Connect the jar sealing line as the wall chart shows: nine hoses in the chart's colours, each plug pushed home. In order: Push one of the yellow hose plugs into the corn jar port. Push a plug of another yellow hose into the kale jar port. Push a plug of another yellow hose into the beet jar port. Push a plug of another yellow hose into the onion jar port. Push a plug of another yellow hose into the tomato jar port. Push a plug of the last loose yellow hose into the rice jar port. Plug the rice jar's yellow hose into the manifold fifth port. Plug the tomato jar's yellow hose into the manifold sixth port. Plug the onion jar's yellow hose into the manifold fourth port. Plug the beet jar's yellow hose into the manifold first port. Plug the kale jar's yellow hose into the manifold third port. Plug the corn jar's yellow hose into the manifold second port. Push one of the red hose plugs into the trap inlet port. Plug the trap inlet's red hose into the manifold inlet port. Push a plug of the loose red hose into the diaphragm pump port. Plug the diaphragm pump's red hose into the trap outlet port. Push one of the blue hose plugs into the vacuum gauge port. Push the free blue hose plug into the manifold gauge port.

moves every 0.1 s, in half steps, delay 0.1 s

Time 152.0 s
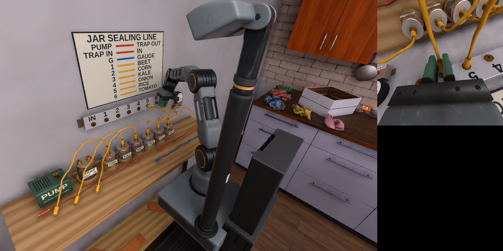C532 R470629508471595491437474427013e519560439

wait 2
R500500502498498498500
R496500504495498494500
R495500508495498494500
R493500509
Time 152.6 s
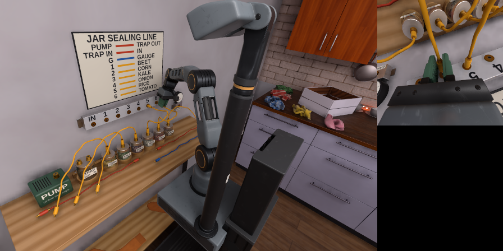C532 R469629509473596489437474427013e518561440

R491500507
R491500507
R493500507
R494500505
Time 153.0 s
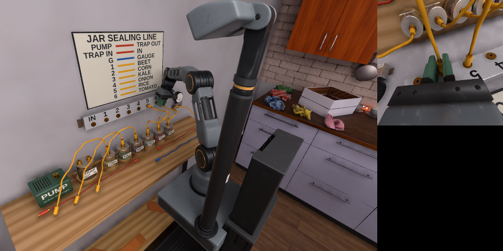C532 R467629510474596488437474427013e517563442

R494500505
R495500506
R493500507
R493500509
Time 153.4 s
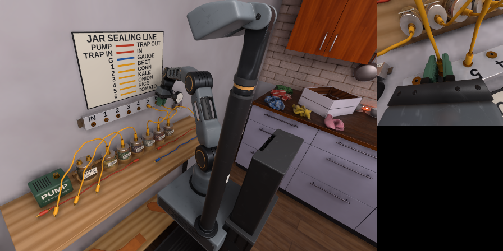C532 R467629511474596488437474427013e516563443

R493500509
R493500507
R491500509
R489500511
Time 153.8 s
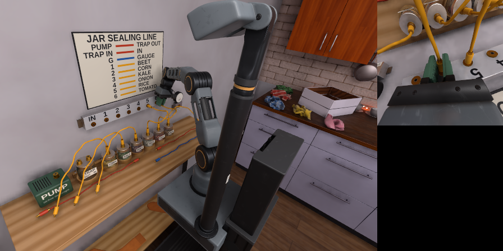C532 R466629511475596487437474427013e515564444

R485500513
R483500515
R481500518
R481500516
